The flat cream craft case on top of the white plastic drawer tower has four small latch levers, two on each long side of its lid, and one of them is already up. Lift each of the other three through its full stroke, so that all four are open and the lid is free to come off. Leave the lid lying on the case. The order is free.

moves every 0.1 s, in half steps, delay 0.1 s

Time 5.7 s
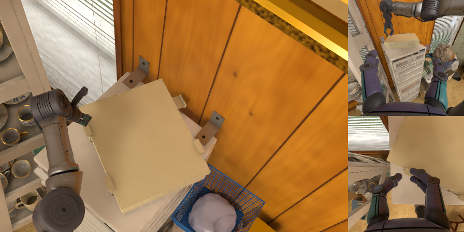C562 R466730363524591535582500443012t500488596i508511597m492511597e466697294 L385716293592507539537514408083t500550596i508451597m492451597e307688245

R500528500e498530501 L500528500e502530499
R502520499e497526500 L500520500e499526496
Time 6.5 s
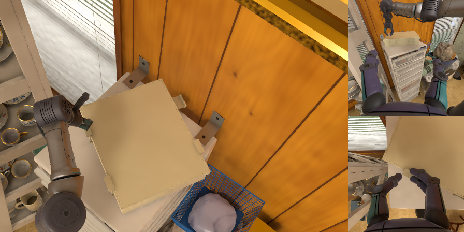C562 R466735363524591535582500443012t500488596i508511597m492511597e465704294 L385721293592507539537514408083t500550596i508451597m492451597e307695244

R500506497500502500500
R502510496
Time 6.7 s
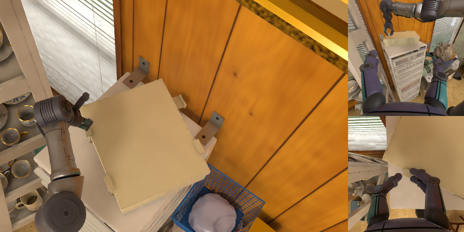C562 R466735363524591535582500442012t500488596i508511597m492511597e465704294 L385721293592507539537514408083t500550596i508451597m492451597e307695244

R503510497
R502510499
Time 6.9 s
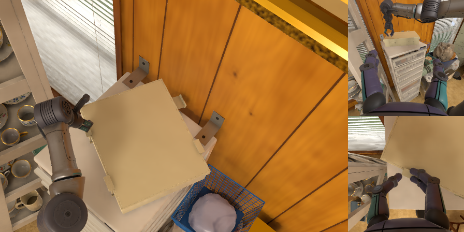C562 R466737363525591534581500442012t500488596i508511597m492511597e466705294 L385721293592507539537514408083t500550596i508451597m492451597e307695244

R502512499
R502512499
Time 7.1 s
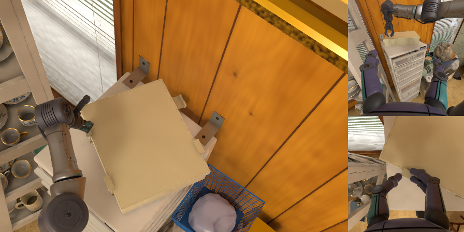C562 R466738363525591534581500442012t500488596i508511597m492511597e466705294 L385721293592507539537514408083t500550596i508451597m492451597e307695244

R502510499
R502510499
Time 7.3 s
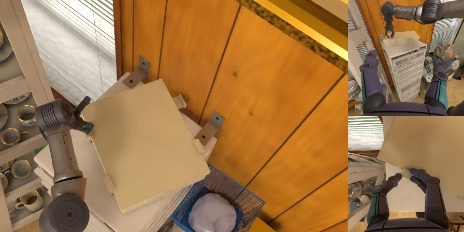C562 R467739362525591534581500442012t500488596i508511597m492511597e467706294 L385721293592507539537514408083t500550596i508451597m492451597e307695244

R500510500
R500510500
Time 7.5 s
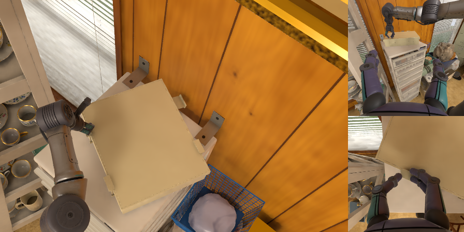C562 R467740362525591534581500442012t500488596i508511597m492511597e467707293 L385721293592507539537514408083t500550596i508451597m492451597e307695244

R500500500
R500498500
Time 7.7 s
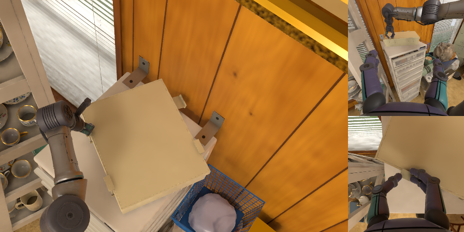C562 R467740362525591534581500442012t500488596i508511597m492511596e467707293 L385721293592507539537514408083t500550596i508451597m492451597e307695244

hold
hold
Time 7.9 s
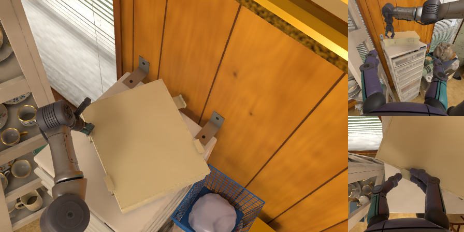C562 R467740362525591534581500442012t500488596i508511597m492511597e467707293 L385722294592507539537514408083t500550596i508451597m492451597e307695244

hold
hold
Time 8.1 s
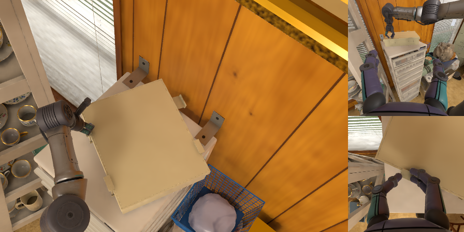C562 R467740362525591534581500442012t500488596i508511597m492511597e467707293 L385721293592507539537514408083t500550596i508451597m492451597e307695244

R497504500
R496506498
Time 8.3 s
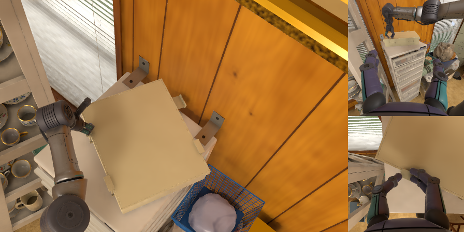C562 R467740362525591534581500442012t500488596i508511597m492511597e467707293 L385721293592507539537514408083t500550596i508451597m492451597e307695244

R492508496
R487508493
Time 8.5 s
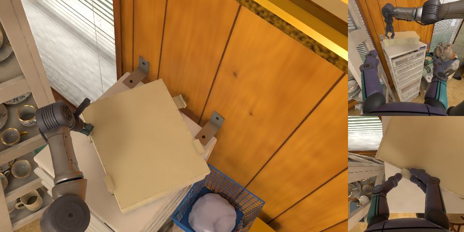C562 R466740362525591535581500442012t500488596i508511597m492511596e467707293 L385721293592507539537514408083t500550596i508451597m492451597e307695244

R476512489
R470518486
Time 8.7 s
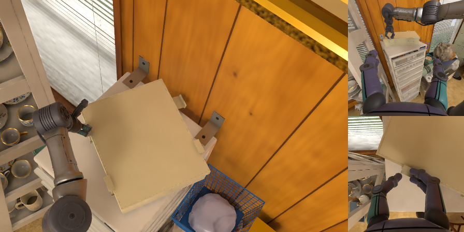C562 R464741361525591534581500442011t500488596i508511597m492510596e468708293 L385721293592507539537514408083t500550596i508451597m492451597e307695244

R473518486
R477522488
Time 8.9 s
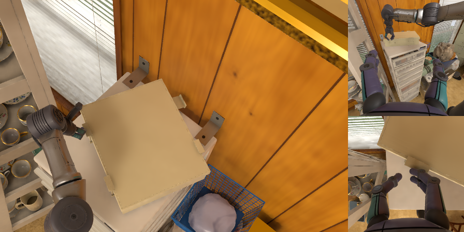C562 R461743360525591534581500442012t500488596i508511597m492511597e469709293 L385722293592507539537514408083t500550596i508451597m492451597e307695244

R480522491
R482522491
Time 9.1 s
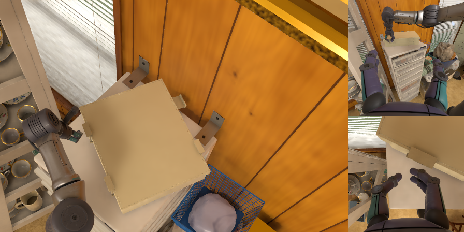C562 R459746359525591534581500442012t500488596i508511597m492511597e469711293 L385721293592507539537514408083t500550596i508451597m492451597e307695244

R487520493
R491520495
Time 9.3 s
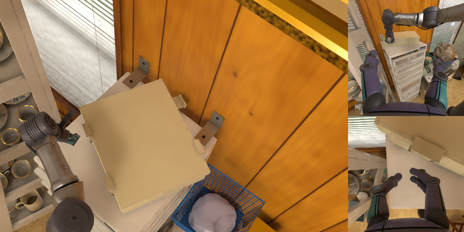C562 R457748358525591534581500442012t500488596i508511597m492511597e469713292 L385721293592507539537514408083t500550596i508451597m492451597e307695244

R495516497
R499512498
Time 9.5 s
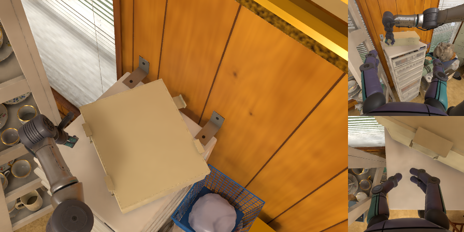C562 R456750357525591534581500442012t500488596i508511597m492511597e469714292 L385721293592507539537514408083t500550596i508451597m492451597e307695244

R500506500
R500502500
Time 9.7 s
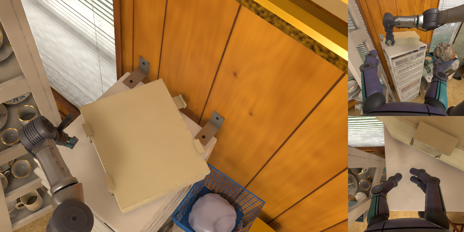C562 R456751357525591534581500442012t500488596i508511597m492511597e469714292 L385721293592507539537514408083t500550596i508451597m492451597e307695244

hold
hold
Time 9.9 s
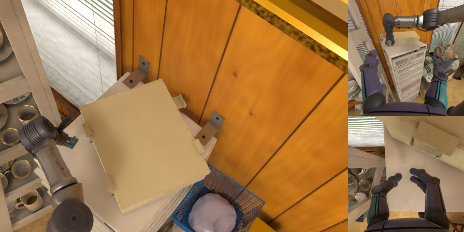C562 R456751357525591534581500442012t500488596i508511597m492511597e468715292 L385721293592507539537514408083t500550596i508451597m492451597e307695244

R503476500
R505452503
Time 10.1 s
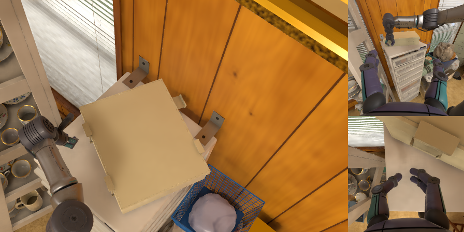C562 R456751357525591534581500442012t500488596i508511597m492511597e468715292 L385722293592507539537514408083t500550596i508451597m492451597e307695244

R509444505
R516446507
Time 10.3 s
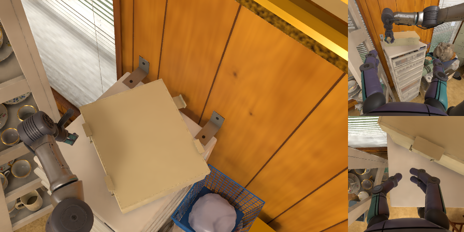C562 R457745358525591534581500442012t500488596i508511597m492511597e469712292 L385721293592507539537514408083t500550596i508451597m492451597e307695244

R529458513
R538476518
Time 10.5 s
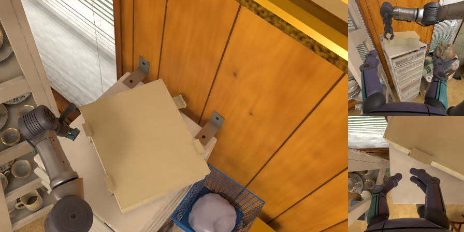C562 R459739359525591534581500442012t500488596i508511597m492511597e469709293 L385721293592507539537514408083t500550596i508451597m492451597e307695244

R537492517
R530502514
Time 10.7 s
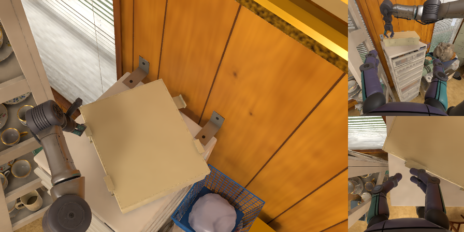C562 R463738361524591534581500442012t500488596i508511597m492511597e468706293 L385721293592507539537514408083t500550596i508451597m492451597e307695244

R520510509
R511512504
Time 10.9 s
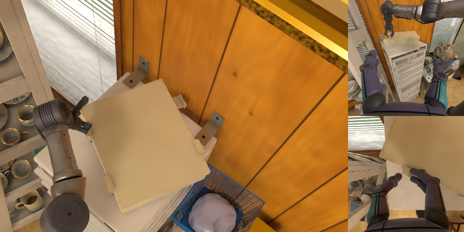C562 R466738362524591534581500442012t500488596i508511597m492511597e467705293 L385721293592507539537514408083t500550596i508451597m492451597e307695244

R504510502
R500510500
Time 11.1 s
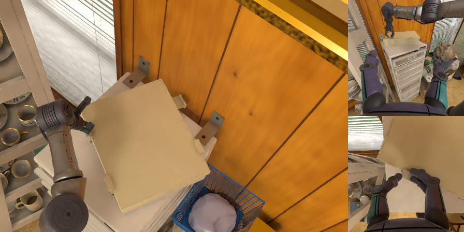C562 R467739363524591534581500442012t500488596i508511597m492511597e467706294 L385721293592507539537514408083t500550596i508451597m492451597e307695244

R500510500
R502510499
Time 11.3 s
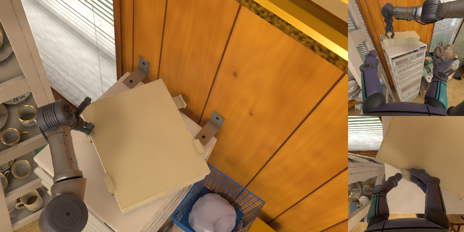C562 R467740363525591534581500442012t500488596i508511597m492511596e466706294 L385721293592507539537514408083t500550596i508451597m492451597e307695244

hold
hold
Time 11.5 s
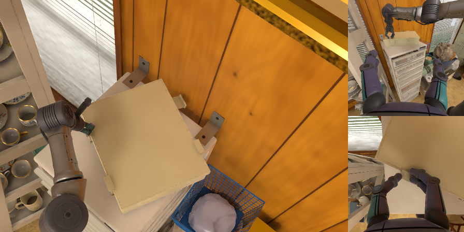C562 R467741363525591535581500442011t500488596i508511597m492510595e467706294 L385721293592507539537514408083t500550596i508451597m492451597e307695244

Rm500502502
hold
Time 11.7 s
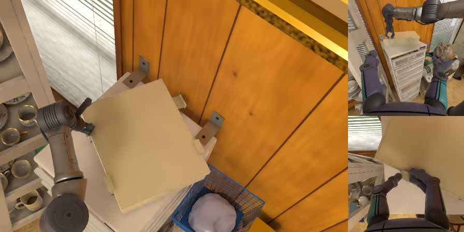C562 R467741363525591534581500442011t500488596i508511597m492510595e467706293 L385721293592507539537514408083t500550596i508451597m492451597e307695244

Rm500503503
R496510501
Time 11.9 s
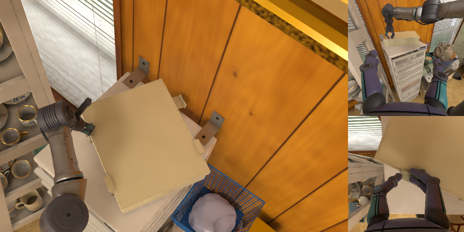C562 R467741363525591534581500442011t500488596i508511597m492510595e467706293 L385721293592507539537514408083t500550596i508451597m492451597e307695244

R494512499m500504503
R493512498m500504503
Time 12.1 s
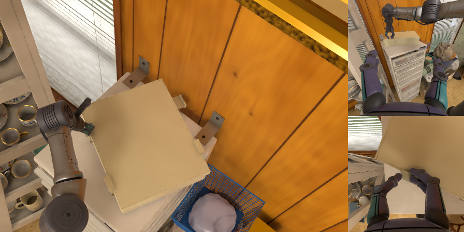C562 R467741362525591535581500442011t500488596i508511597m492510595e467706294 L385721293592507539537514408083t500550596i508451597m492451597e307695244

R493512498m500504504
R492512499m500505504
